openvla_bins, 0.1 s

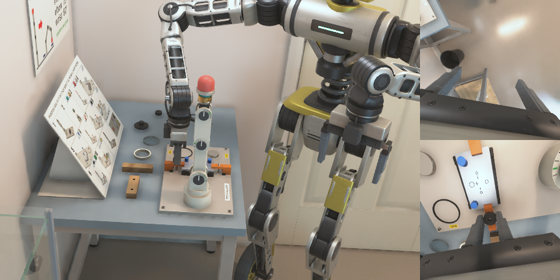R -101 55 1605, -8 86 51, 5 52 -86, 25. L 290 55 1089, -8 86 51, 83 34 -44, 110. Base. Camera 936, 8 -86 -51

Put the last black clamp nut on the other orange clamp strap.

128 128 128 125 164 150 28 128 128 128 128 128 128 255 128 128 128
